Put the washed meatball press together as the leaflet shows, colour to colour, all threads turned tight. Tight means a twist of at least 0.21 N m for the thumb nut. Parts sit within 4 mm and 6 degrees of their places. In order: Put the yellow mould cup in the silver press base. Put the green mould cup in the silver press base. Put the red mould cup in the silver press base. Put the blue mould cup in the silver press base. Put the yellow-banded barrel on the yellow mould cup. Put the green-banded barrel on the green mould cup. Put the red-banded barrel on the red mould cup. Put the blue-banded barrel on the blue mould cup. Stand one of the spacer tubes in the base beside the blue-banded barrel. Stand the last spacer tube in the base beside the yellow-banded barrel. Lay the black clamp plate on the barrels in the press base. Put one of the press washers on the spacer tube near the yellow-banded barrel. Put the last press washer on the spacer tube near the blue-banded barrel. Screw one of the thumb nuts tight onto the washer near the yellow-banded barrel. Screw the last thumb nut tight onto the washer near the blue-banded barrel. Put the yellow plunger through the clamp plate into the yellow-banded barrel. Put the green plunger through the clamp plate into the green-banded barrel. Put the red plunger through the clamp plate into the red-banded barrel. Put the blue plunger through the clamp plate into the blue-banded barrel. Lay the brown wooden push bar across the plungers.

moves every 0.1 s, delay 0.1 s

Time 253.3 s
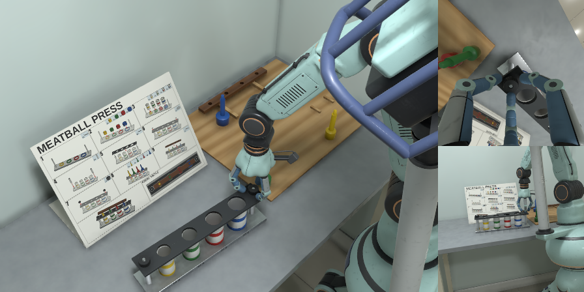C547 R523757450500600500459500409037t500473646i523513646m477513647e576628430

R500500500500445500500
R500500500500444500500
R500500500500443500500
R500500500500445501500
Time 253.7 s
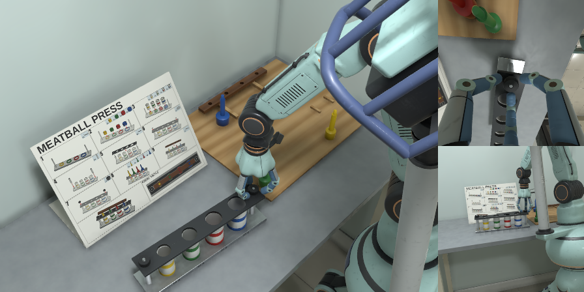C547 R523757450500600500550500413037t500473646i523513646m477513647e576628430

R500500500500449501500
R500500500500467500500
hold
hold
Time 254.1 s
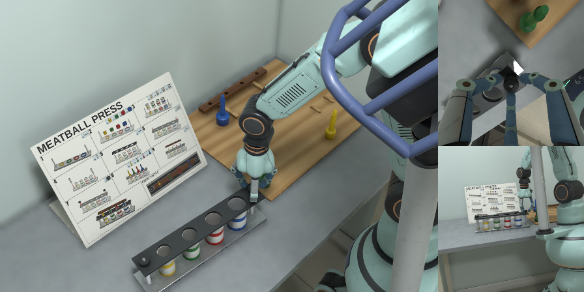C547 R523757450500600500585500448037t500473646i523513646m477513647e576628430

hold
Rt500509501i496498501m504497500
hold
R500500500500501500500t500505500i496498500m504498500
R500500500500503500500i495497500m505498500
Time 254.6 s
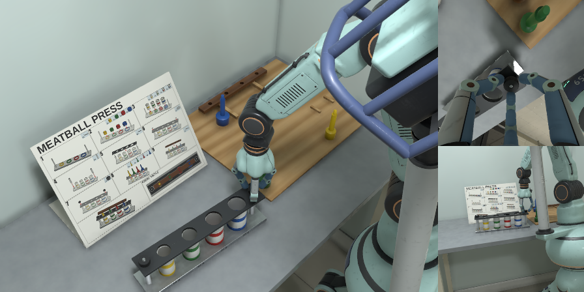C547 R523757450500600500585500447029t500480647i521512647m479511647e576628430

R500500500500507500500t500503499i497499499m502499499
R500500500500514500500t500508498i492496497m506496497
R500500500500532500500t500512496i489494494m510494495
R500500500500550500500i488494494m510494495
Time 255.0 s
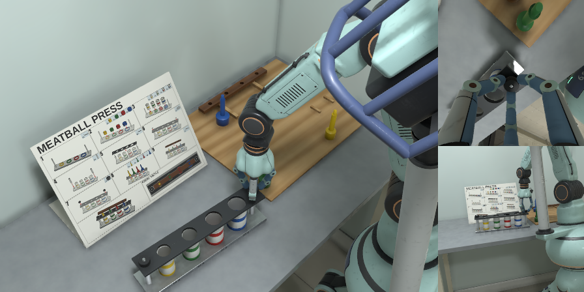C547 R523757450500600500575500433023t500481647i518510647m483510646e576628430

R501500500500558500500
R501500499500560500500t500510495i488494494m510493495
R500500499500560499500t500511495i487494494
R500500499499559499500
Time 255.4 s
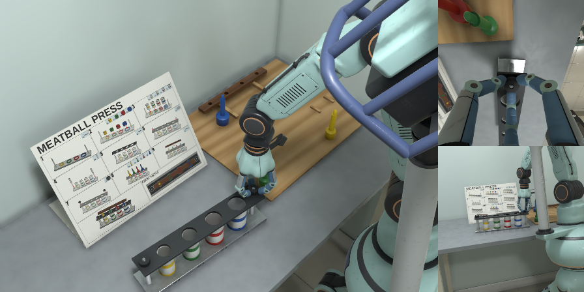C547 R523757450500600500509500400022t500482647i517509646m483510646e576628430

R500500499500559500500
R500500499500560500500
R499500499500560500500
R499500500499559500500
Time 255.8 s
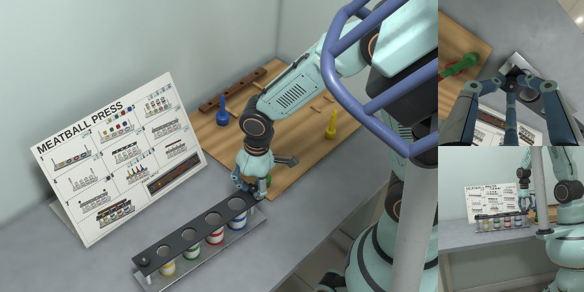C547 R523757450500600500428500430022t500482647i517510646m483510646e576628430

R499500500499560500500
R499500500500559500500
R499500500500560500500
R499500500500558500500
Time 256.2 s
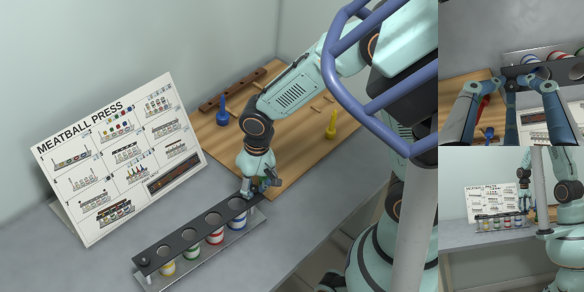C547 R523757450500600500403500523022t500482647i517510646m483510646e576628430

R499500500500559500500
R499500500500559500500
R499500500500560500500
R499500501500559500500
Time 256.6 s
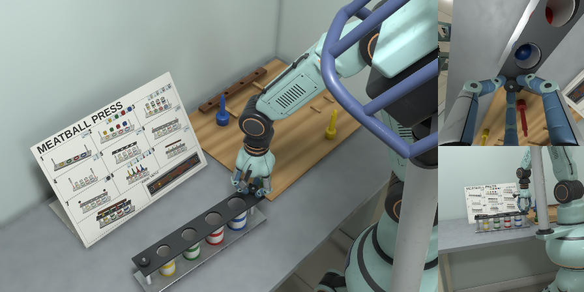C547 R523757450501600500456500590022t500482647i517510646m483510646e575628430

R499500501500560500500
R500500501500558500500
R500500501500560500500
R500500500500560500500
